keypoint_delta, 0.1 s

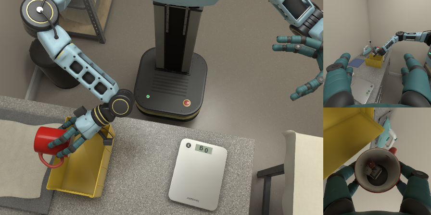R -297 851 165, -84 34 -42, 4 -74 -68, 68, tips 19 -41 131, 19 43 131, -19 41 131, -19 -40 131. L 293 625 294, -98 7 -19, -18 5 98, 112, tips 19 66 131, 19 -66 131, -19 -66 131, -19 66 131. Camera 1057, 0 95 30, 100 0 0

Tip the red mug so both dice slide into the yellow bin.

R504502500494481492497504511t500522496i500467494m500466493r500532493 L500500500501501501501500501
